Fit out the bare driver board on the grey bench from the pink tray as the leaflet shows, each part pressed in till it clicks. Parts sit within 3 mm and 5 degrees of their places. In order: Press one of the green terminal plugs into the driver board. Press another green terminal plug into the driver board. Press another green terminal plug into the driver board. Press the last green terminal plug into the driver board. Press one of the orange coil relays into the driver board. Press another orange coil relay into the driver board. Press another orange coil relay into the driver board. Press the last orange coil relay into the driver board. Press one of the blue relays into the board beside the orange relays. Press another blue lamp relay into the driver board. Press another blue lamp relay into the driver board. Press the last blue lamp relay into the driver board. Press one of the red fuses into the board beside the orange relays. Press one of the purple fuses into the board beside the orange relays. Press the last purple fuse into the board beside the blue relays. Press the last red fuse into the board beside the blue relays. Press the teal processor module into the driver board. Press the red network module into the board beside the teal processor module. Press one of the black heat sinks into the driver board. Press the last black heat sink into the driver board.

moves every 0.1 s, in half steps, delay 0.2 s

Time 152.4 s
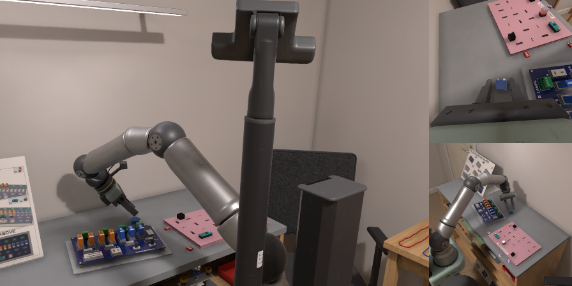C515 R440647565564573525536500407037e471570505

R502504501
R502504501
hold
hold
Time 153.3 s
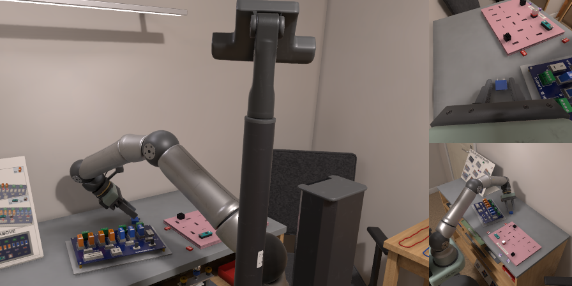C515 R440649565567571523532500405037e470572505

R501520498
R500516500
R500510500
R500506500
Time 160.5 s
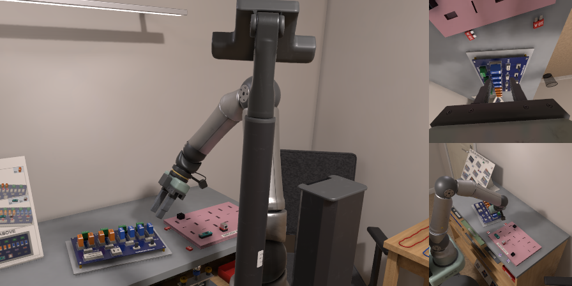C515 R464632532459588477550500413041e529529481

R544500485535486447500
R544502485538486446500
R542502484538488446500
R542502484540488447500
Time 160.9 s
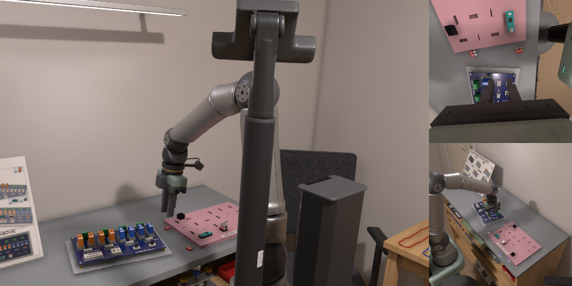C515 R474631529500600500558500419027e527527470

R544502485541488449500
R544500485542488451500
R540510487539488455500
R534528488535490461500
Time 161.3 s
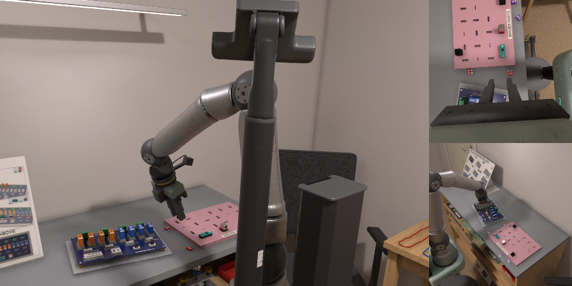C515 R484631525536588531565500424027e524527468

R523550492526492472500e451522565
R514570495516494485500
R507570498508498493500
R501550498
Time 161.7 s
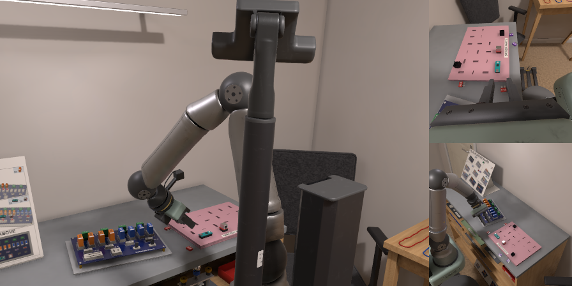C515 R490639523553566553571500429027e514532481

R501526498
R501510498
hold
hold
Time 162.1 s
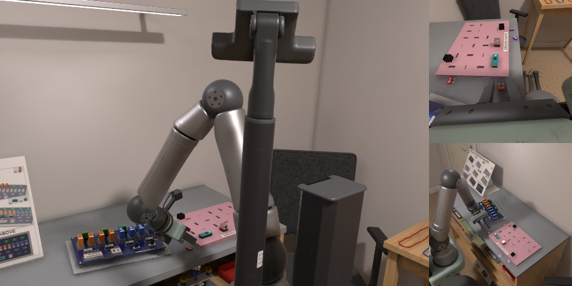C515 R491648523554564555571500429027e508535487

hold
hold
R499508502
R500518503498500499500
R500522503
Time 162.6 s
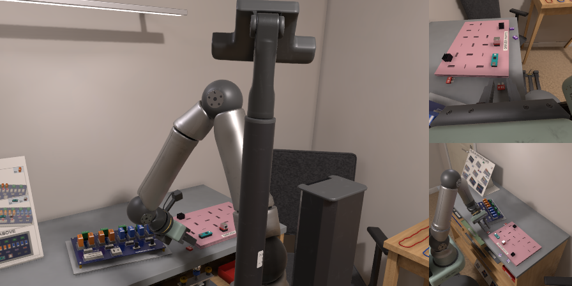C515 R491649523554564555571501429027e508536487

R500520500
R500514500
R500510500
R500506500
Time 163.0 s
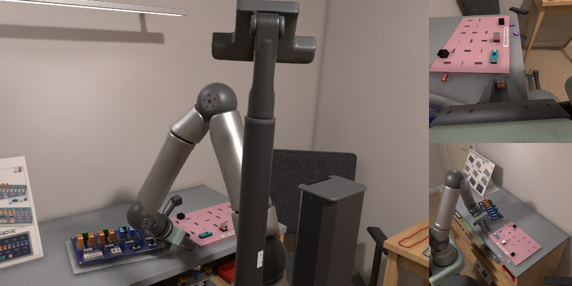C515 R491653524554564554571499429027e505538491

hold
hold
R500500500500500500473
hold
hold
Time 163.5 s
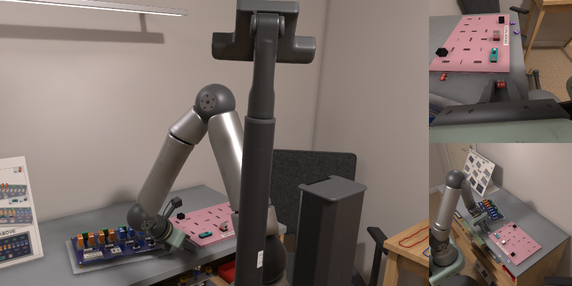C515 R491654524554564554571500430027e505538491

hold
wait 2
R500488500
R500472500
R501450498
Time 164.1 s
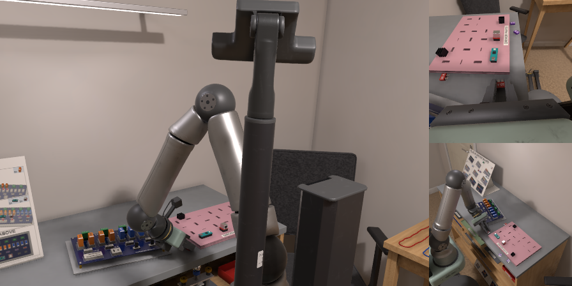C515 R491654524554564554571499430018e505538490

R501434498
R500422500
R500416500
R500418500
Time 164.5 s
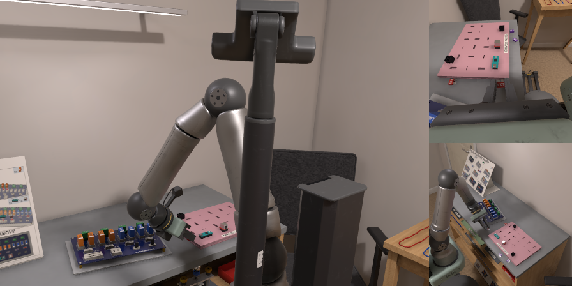C515 R491642523554565554571500430018e515531479

R500428500
R500446500
R500464500
R502482501
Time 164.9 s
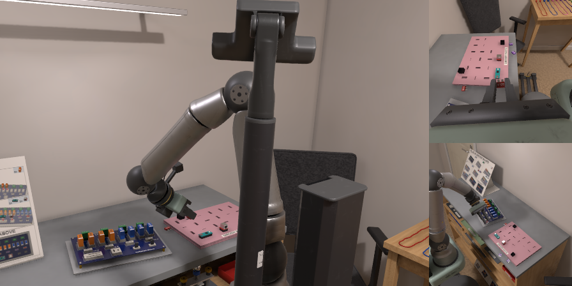C515 R491625523554565554571500430018e523527466

hold
R500502500
hold
hold
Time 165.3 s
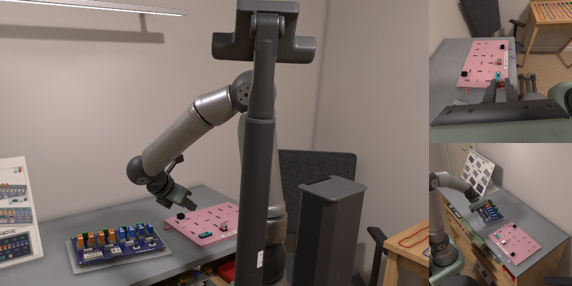C515 R491621523554564554571500430018e524527465

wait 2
R497500500499498502500
R494500501499492502500
R489502502498488503500
R486502502495484504500
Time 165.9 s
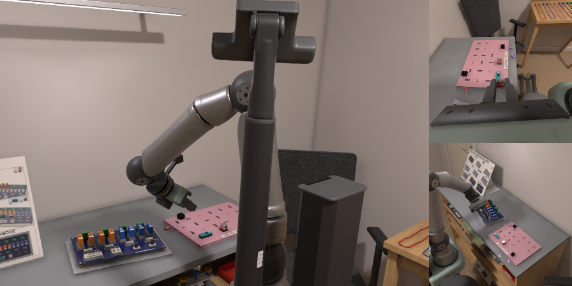C515 R490621523553565555572500431018e525527464

R482502501495478504500
R479504502494474505500
R474504501492470507500
R472504501491468506500
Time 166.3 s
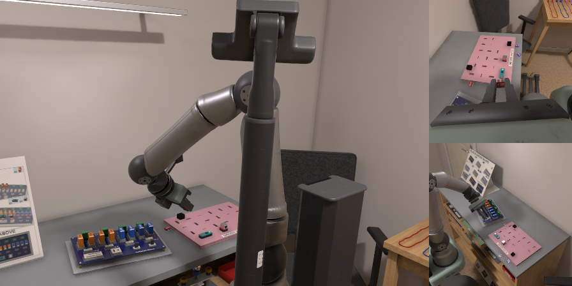C515 R487622524543568559581499442018e528527460

R470504500488464506500
R470506500488462506500
R471504498488462506500
R470504497488462503500e514502468
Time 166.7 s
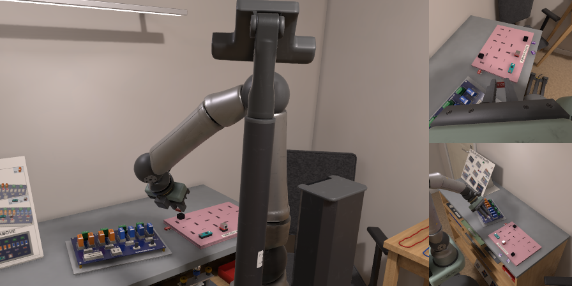C515 R480623524524575562594499465018e532526453

R472502497486462502500e512502471
R474502495486462502500e511502478
R476504495487464500500e510500487
R476504495488466499500e506500495
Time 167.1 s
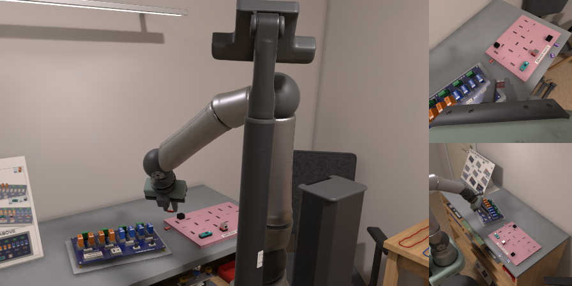C515 R474624523504581558600500494018e535527447

R476502495488466499500e504500498
R479502494488466499500e504500501
R479502494488466499500e504500508
R479502494488466496500e500500513
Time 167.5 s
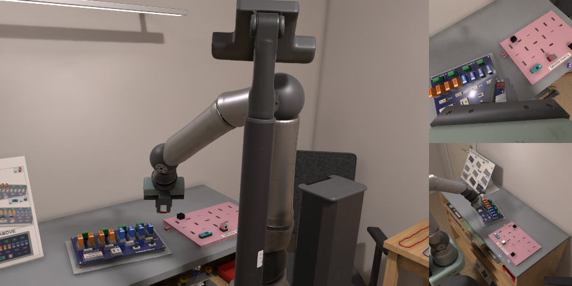C515 R469624522490586550598500521018e536527446

R479502492489466494500
R480502493489464494500
R482502491488462493500
R479502492487460490500
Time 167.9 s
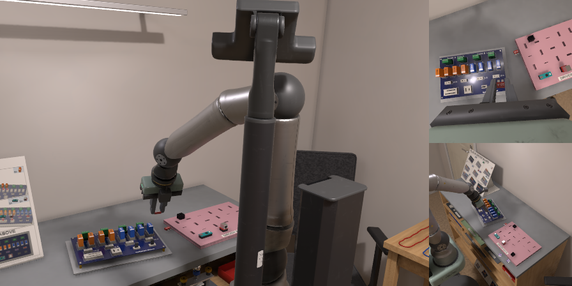C515 R464625521481590538589500546018e536526450

R477502490487456490500
R476502489487452488500
R475502486488444483500
R472504484486434479500
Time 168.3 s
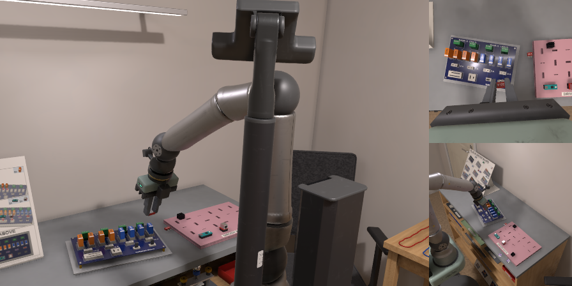C515 R459625519478595522570500572018e533526456

R469502484488420473500
R463500482491406466500e452512574
R462500481497396460500e452518584
R459496484504382458500
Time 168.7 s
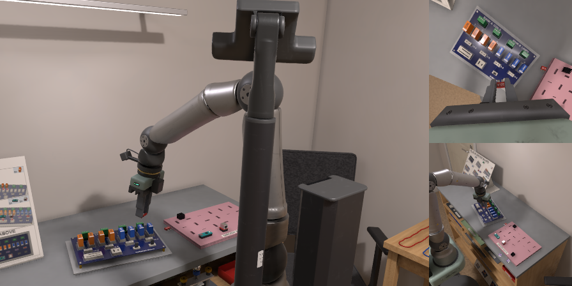C515 R453626515489599503521499598018e524528468

R457496487512392461500
R459496484519404469500e450514517
R458496489524408475500e459508494
R454494488527410481500e472504484
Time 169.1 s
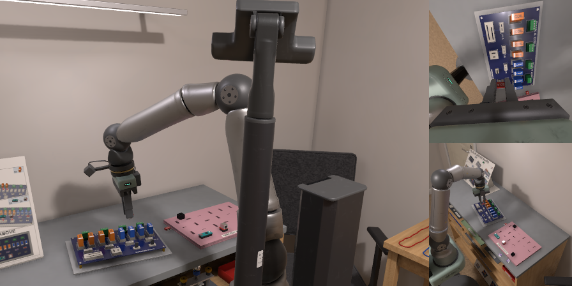C515 R444625512516598511442500582018e513532480

R451494488528412486500e484500478
R451492485526416492500
R452490481525422496500
R454492481523432500500
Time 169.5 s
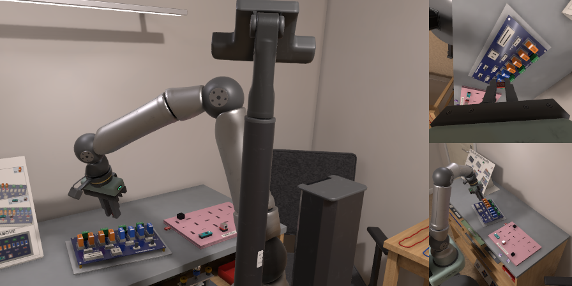C515 R433624509511591541403500526018e509532476

R460494483518442503500
R468494486512454504500
R477496488509464504500e513494480
R480496490508472503500e512494481
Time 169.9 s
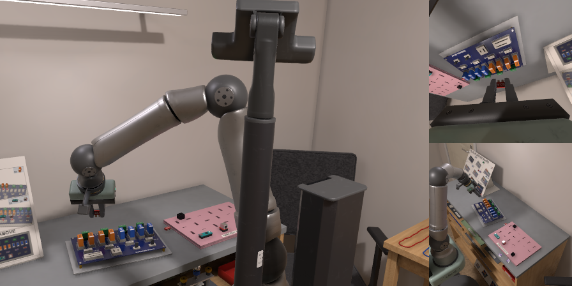C515 R424622505487583554403500476018e511530471

R486496492506480502500
R489498494503486502500
R495500496502492501500
hold
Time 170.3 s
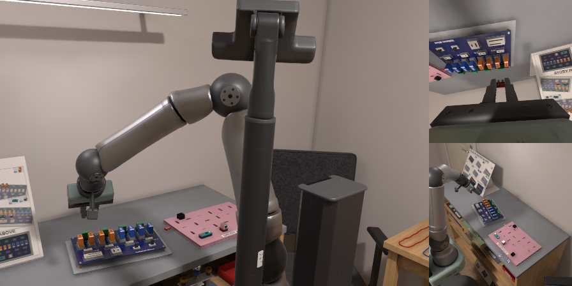C515 R420621503474580555409500458018e513529468

hold
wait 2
R500502500
R500514500
R500532500
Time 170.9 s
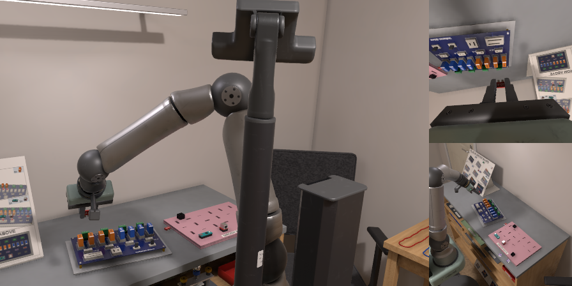C515 R419621503473579555410500456018e513529468

R499556502
R500574500
R500580497
R501572498
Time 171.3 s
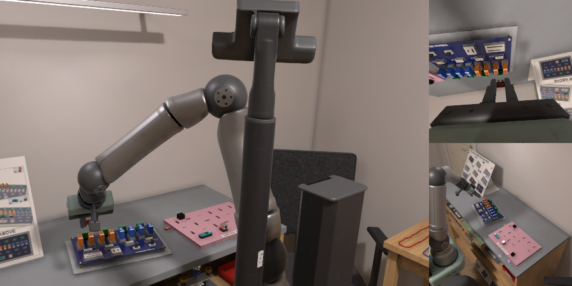C515 R419633503473579555410500456018e507532472

R500546500
R500522500
R500508500
R500504500
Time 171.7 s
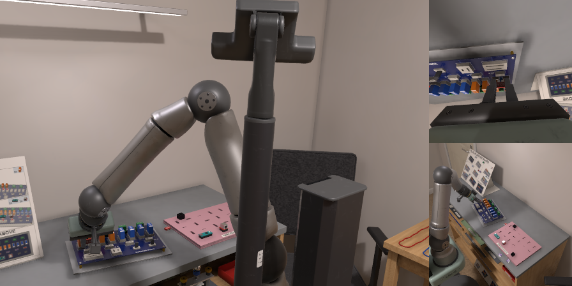C515 R419644503473579555410500456018e500535476

hold
R500502500
hold
hold
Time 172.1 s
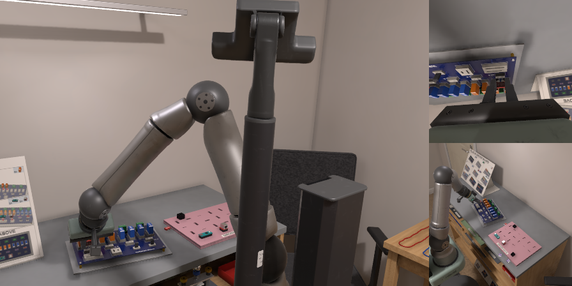C515 R419645503473579555410500456018e500535476

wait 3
R500504500503500502500
R500508500506500502500
R500510500506500502500
R500510500
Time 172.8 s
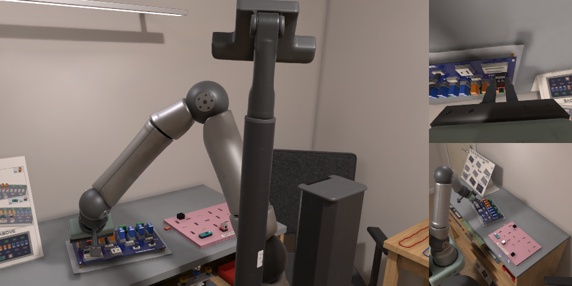C515 R419645503472578556410500456018e499535476

R499512502
R499516502
R499520504
R499524504
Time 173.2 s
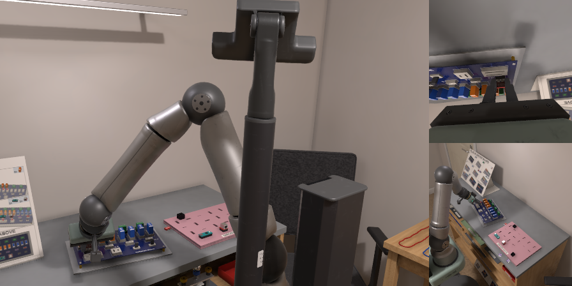C515 R419647503472576558410500456018e497536476

hold
R498514503
hold
hold
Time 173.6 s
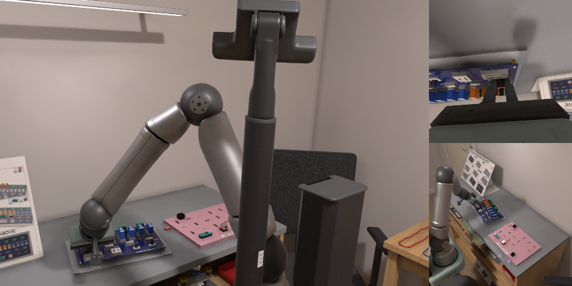C515 R419649503471576558410500456018e496537476

R499508502
R500504500
R500500500
R500498500
hold
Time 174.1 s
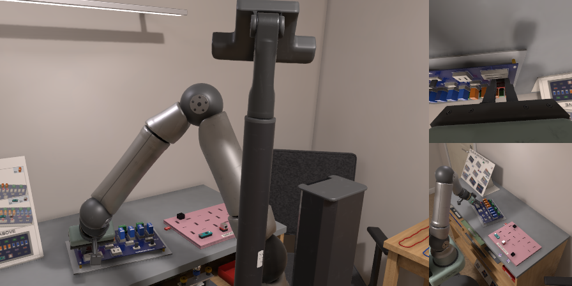C515 R419648503472577558410500455018e497537476

hold
R501498498500500500513
hold
hold
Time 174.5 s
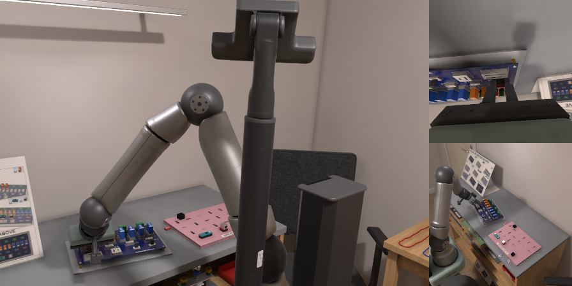C515 R419648503472577557410500456031e497536476

hold
R502488501500502500500
R506468502498508499500
R515452506497520500500
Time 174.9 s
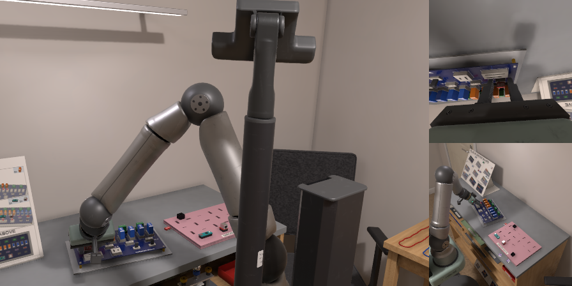C515 R419647503472577557410500456031e498536476

R528450513496536499500
R539462515492552497500
R546482515492562497500
R550496517491566498500
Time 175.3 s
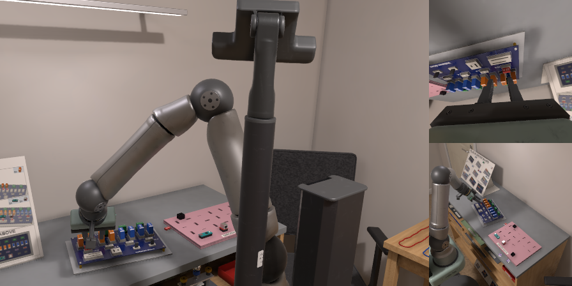C515 R425637505488580559402500481031e503534473

R550502520493566500500
R552502521492566501500
R551502519492566501500
R551500519493568502500
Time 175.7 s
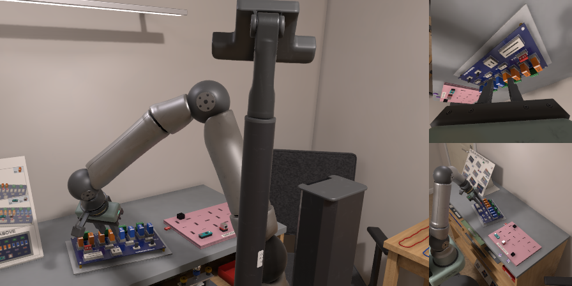C515 R436637509517583553405500531031e500535476

R550500517492566504500
R551500519494566505500
R551500519495566506500
R550502517495566506500
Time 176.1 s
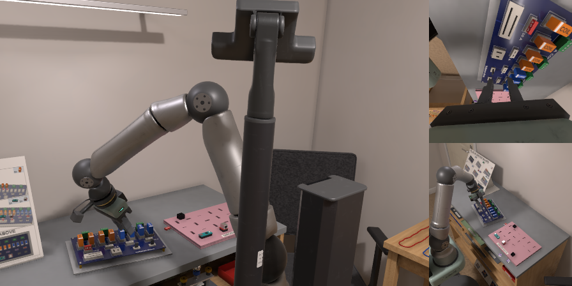C515 R448637513537587533433500575031e500536480

R551500519495566506500
R550500520497566508500
R548500519498566509500
R550500517500566507496
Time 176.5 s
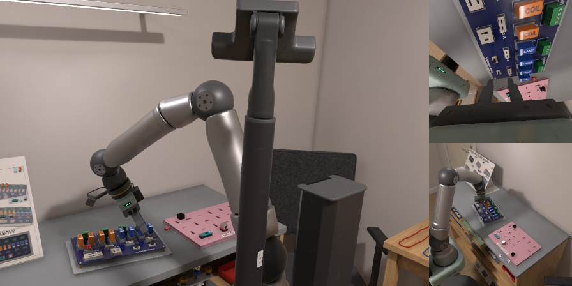C515 R459637517543590509479500598031e504535483

R551500519500566507500
R551500519501564508500
R551500519502564507500
R550500517504566508500
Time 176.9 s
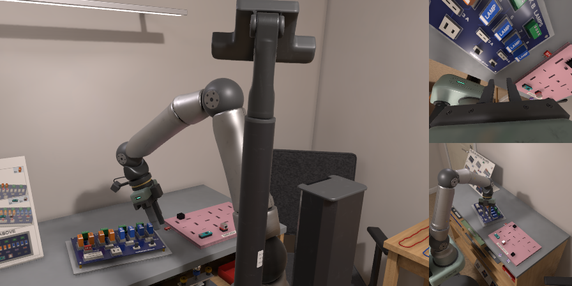C515 R471637521536592488530500595027e511533483

R548500519504566508500
R551500519505566506500
R551500519506566505500
R551498519508564503500
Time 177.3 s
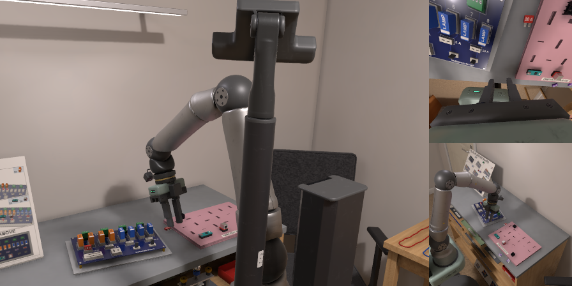C515 R482637525522595476573500568027e518531482

R550500517508564503500
R550500517508566503500
R551500519509566502500
R551500519510566500500
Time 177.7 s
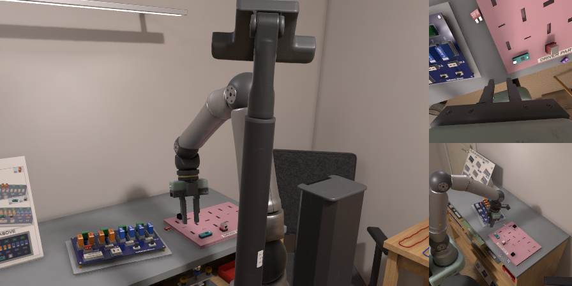C515 R493637529506597475597500523027e524529478

R548500519508564499500
R548500519508564499500
R550500517507566498500
R551498519508566496500
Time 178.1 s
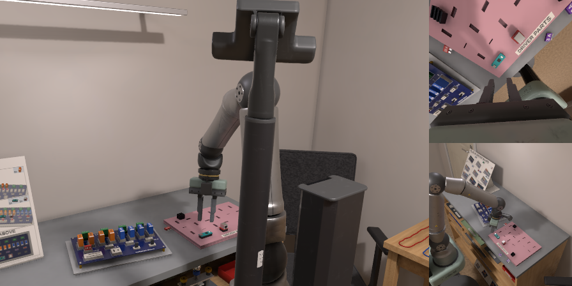C515 R504637533495598481596500473027e529528473

R551500519509564494500
R551500519508566493500
R550500517505566494500
R550500520505564494500
